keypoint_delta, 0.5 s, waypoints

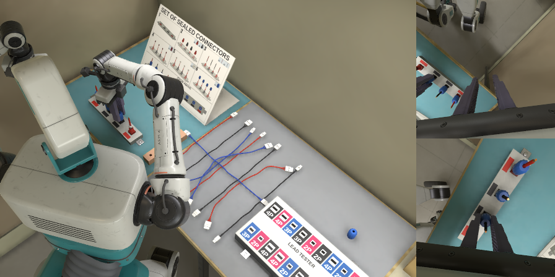R -318 1222 989, 0 100 0, 40 0 92, 24. L -547 1084 956, 0 100 0, -100 0 -7, 34. Base. Camera 1278, 0 81 59, 100 0 0

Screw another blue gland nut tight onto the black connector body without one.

R501501500502501488499501511 L500500500 B500500500
